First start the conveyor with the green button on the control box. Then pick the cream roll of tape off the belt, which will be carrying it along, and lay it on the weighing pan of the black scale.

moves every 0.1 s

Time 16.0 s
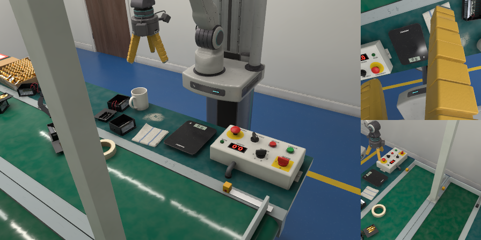C533 R467597494500600500419500558101e506529547

R499500500500500500460
R505502499500500500460
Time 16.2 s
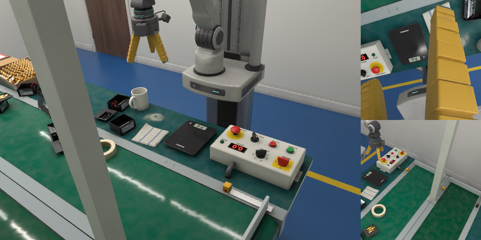C533 R467597494500600500419500558101e506529547

R513506496500499500460
R525511491500498500460
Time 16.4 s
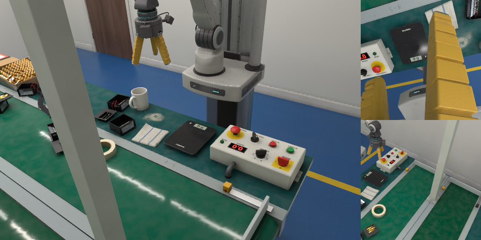C533 R471599492500600500418500557090e507528547

R537516487500497500460
R545520485500496500460
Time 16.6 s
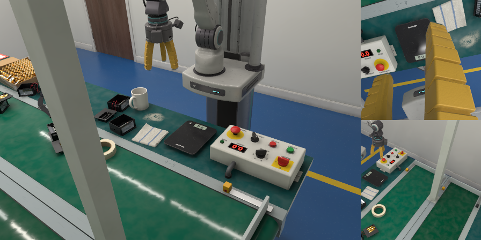C533 R481603489500600500417500555074e510528547

R546521485500497500460
R546520485500497500460
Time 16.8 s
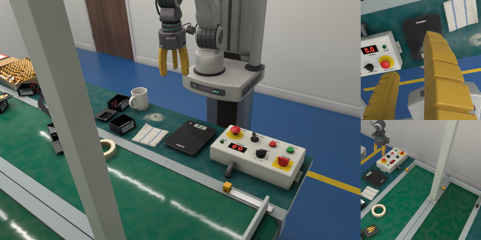C533 R491608486500600500415500553057e513528546

R546520485500496500460
R546521485500496500460
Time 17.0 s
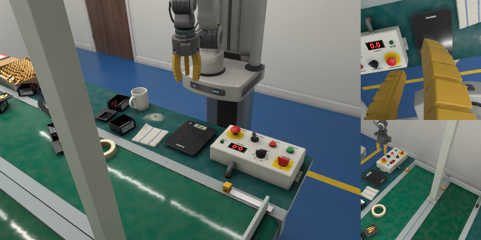C533 R502612483500600500414500551040e517528543

R546521484500497500460
R546520484499497500465
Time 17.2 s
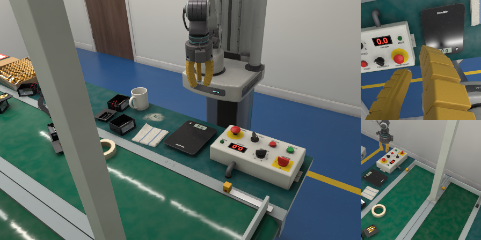C533 R512617479500600500413500549023e520529540

R546521484499497500500
R545521485500496500500
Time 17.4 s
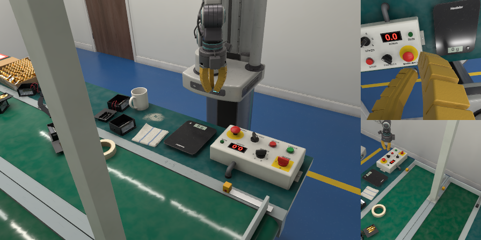C533 R523621476500600500411500546006e524531537

R545521484500496500500
R546520484500497500500
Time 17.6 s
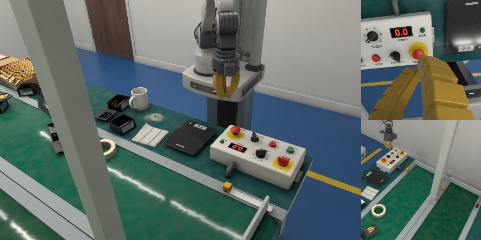C533 R533626472500600501410500544001e528533532

R546520484499497500500
R546521484499496500500
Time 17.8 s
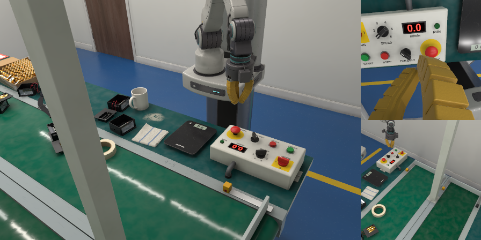C533 R544631469500600500409500541001e533536527

R546521484500496500500
R545521484500497500500
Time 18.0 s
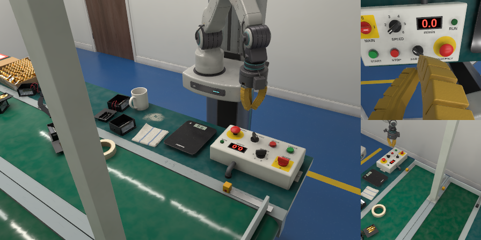C533 R554635465500600501408499539001e538541522

R545522484499497500500
R544524485499496500500
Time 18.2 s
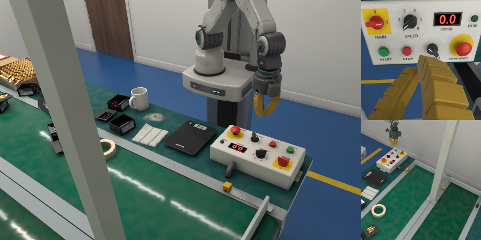C533 R564640462500600501407499537001e544546518

R543526485499496500500
R540530486499497499500
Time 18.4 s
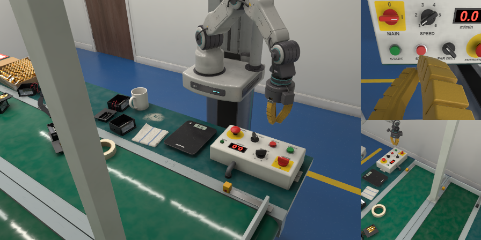C533 R574646459500600501406499534001e550553514

R536535487499497499500
R528538489499497500500
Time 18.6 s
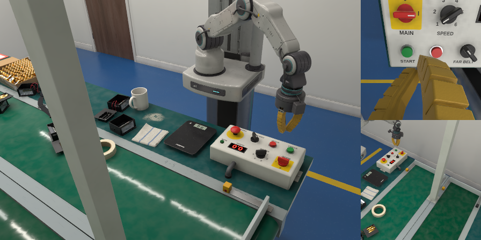C533 R582655456500600501405499532001e556560510

R519538493499497500500
R510530496499498499500
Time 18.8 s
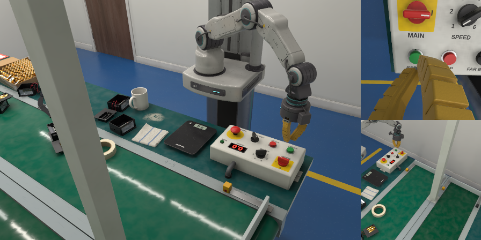C533 R586663455500600501405499530001e559568507

R504520498
R500510499500499500500
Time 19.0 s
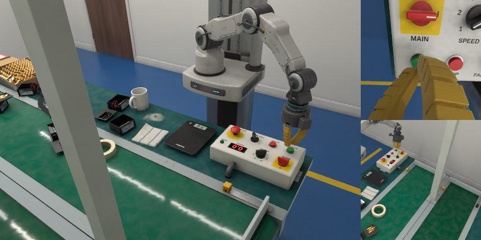C533 R586667455500600500404500529001e561571506

R499503501500499500500
hold
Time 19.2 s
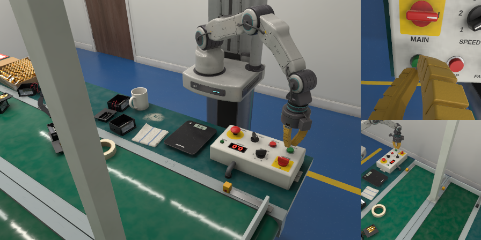C533 R586667455500600500404500529001e561572506

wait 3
R498500500
hold
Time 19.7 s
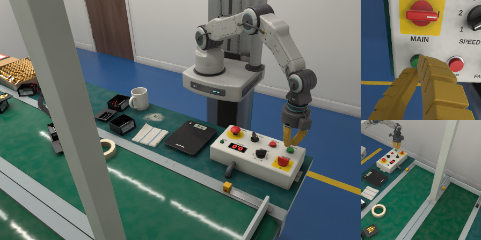C533 R586667455500600500404500529001e561571506

R498499500
hold
hold
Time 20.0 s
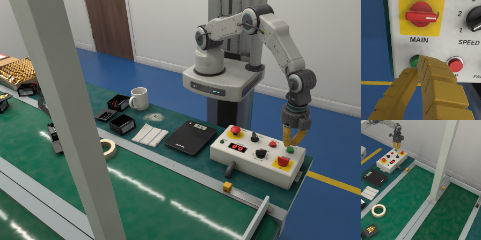C533 R586667455500600500404500529001e560571506

hold
R500501501
R501503502
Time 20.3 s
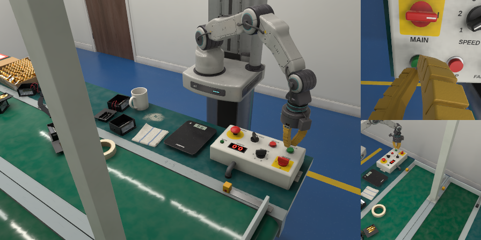C533 R586667455500600500404500529001e561571506

R502504503
R502504503
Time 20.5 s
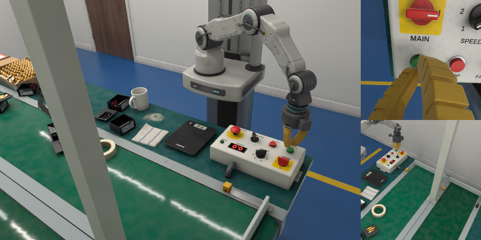C533 R587668455500600500404500529001e561572506

R502504503
R502504503
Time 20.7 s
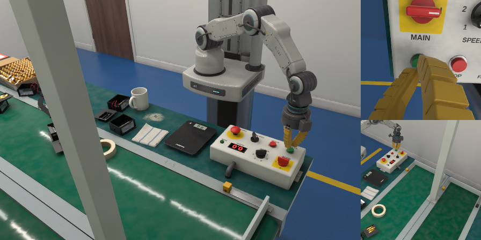C533 R588669456500600500404500529001e561572506

R502504502
R502504502
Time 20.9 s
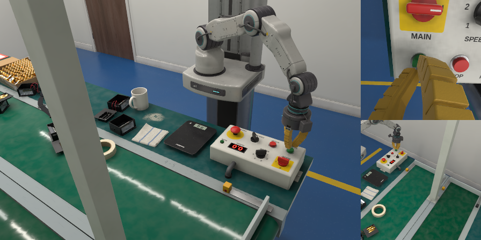C533 R588670456500600500404500529001e562573506

R502503502
R502503503
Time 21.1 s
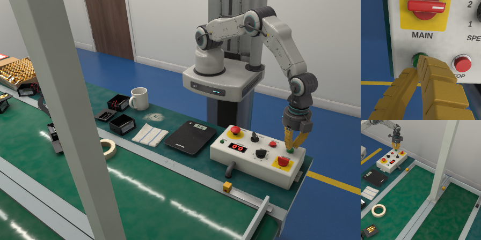C533 R589671457500600500404500529001e562573506

R501504502
R500505501
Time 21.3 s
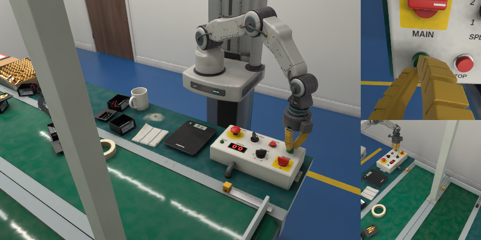C533 R589672457500600500404500529001e563574506

R499505500
R499505500
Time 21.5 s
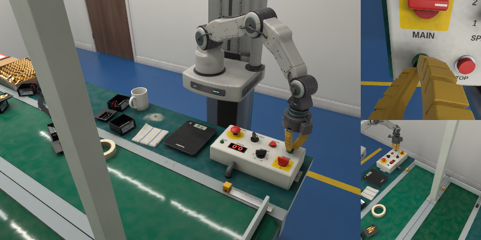C533 R589673457500600500404500529001e563574506

R498506500
R499506500
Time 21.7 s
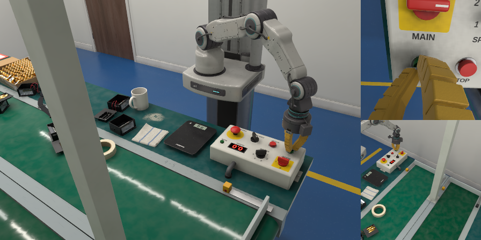C533 R589674457500600500404500529001e563575505

R499505500
R499506500
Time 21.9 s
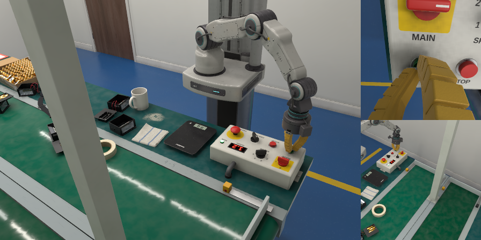C533 R589675457500600500404500529001e563576505

R499508500
R499499500
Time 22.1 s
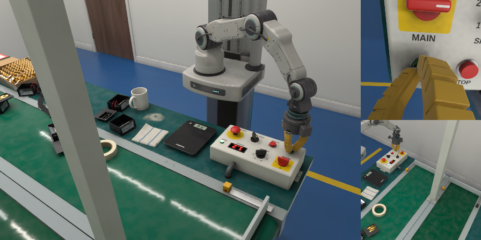C533 R589675457500600500404500529001e563576505

hold
hold
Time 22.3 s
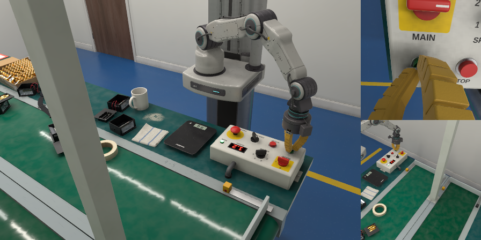C533 R589675457500600500404500529001e563576505

hold
hold
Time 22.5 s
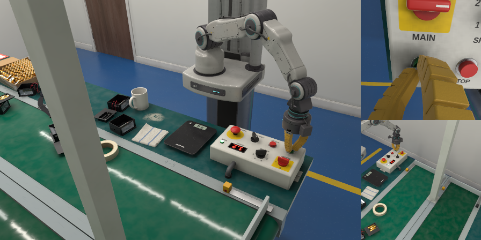C533 R589675457500600500404500529001e563576505

hold
R499489500
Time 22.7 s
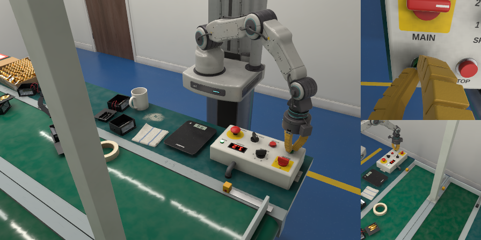C533 R589674457500600500404500529001e563576505

R499479500
R498483501
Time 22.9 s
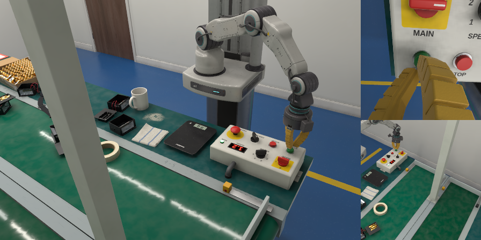C533 R589669457500600500404500529001e563573506

hold
hold
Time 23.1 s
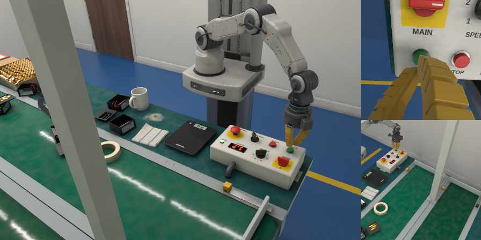C533 R589669457500600500404500529001e562572507

hold
R491493502500500500540
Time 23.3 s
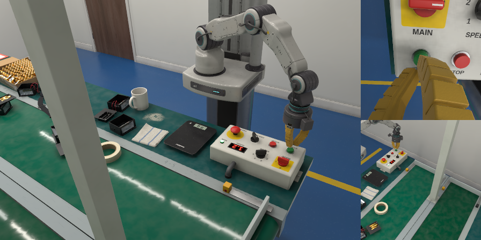C533 R589669457500600500404500529001e562572507

R480486504500500500540
R466484506500499500540
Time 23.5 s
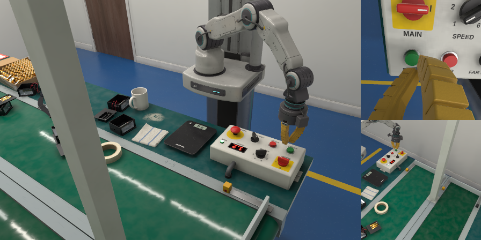C533 R583665458500600500404500528001e560568507

R455487508500499500540
R450493509500499500540
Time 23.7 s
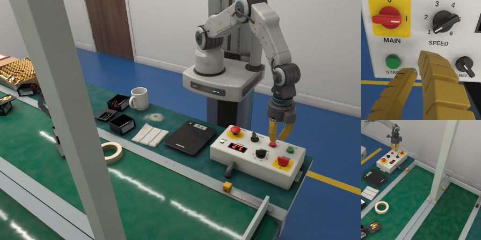C533 R573663460500600500404500528017e554562509

R449498510500499500540
R448501510500499500540
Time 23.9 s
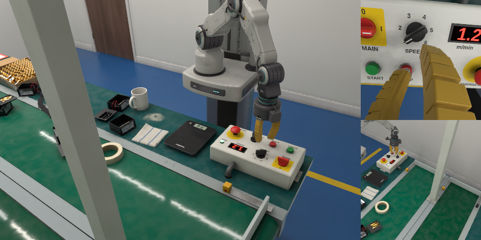C533 R561663462500600500404500527034e548558509

R448501510500499500535
R448501510
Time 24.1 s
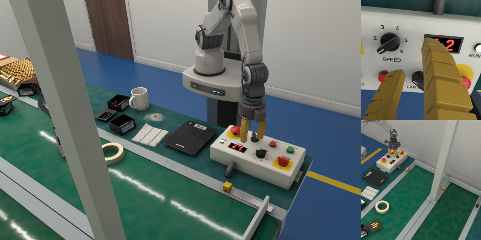C533 R550663464500600499404500526051e542555510

R448500509501499500500
R448500509
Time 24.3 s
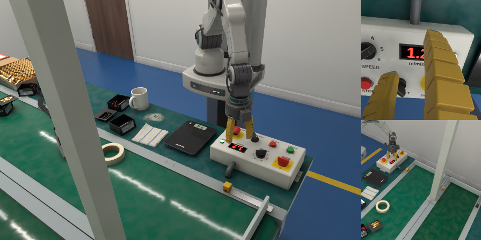C533 R538663466500600500403500525066e535553510

R449501510500499500500
R449501510
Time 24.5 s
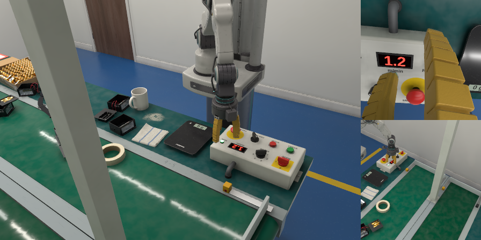C533 R527663468500600500403500525066e528551510

R449501510500499500500
R448501510
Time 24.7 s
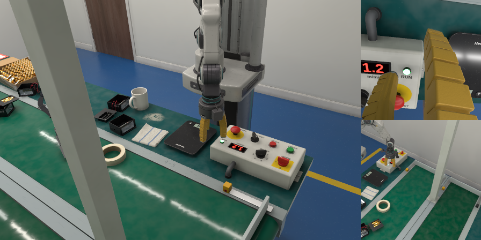C533 R516664470500600500403500524066e521551511

R448501509500499500500
R449500509
